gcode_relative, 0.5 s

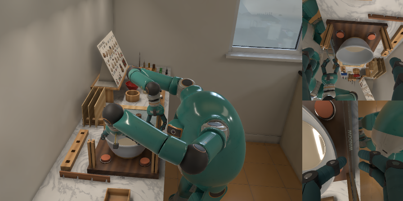R 216 -80 1039, -14 4 -99, -96 22 15, 20, tips 0 -19 145, 12 17 146, -12 18 146. L 420 218 1191, -12 -55 -82, 98 -21 0, 126, tips 0 75 145, 12 -74 146, -12 -74 147. Base. Camera 443 1151 1847, -13 -88 -46, -99 13 3

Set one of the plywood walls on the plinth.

T1 G91 G1 X35.3 Y-52.0 Z38.9 A0.6 B0.4 C-23.4 S16.7
T1 M100 (thumb) 0.0 1.2 0.2
T1 M100 (index) 0.0 -1.1 0.2
T1 M100 (middle) 0.0 -1.1 0.1
